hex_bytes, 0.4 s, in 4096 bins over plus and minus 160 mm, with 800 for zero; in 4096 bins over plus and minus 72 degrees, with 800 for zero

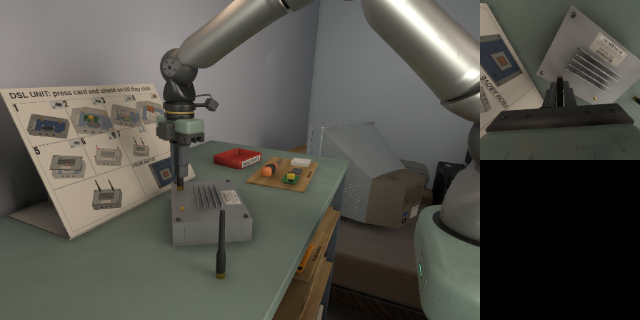R -126 229 692, 0 100 0, 75 0 -66, 13. Base. Camera 322, 1 28 96, 100 -4 0

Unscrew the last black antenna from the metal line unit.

8098037FF801800258FFE800800800
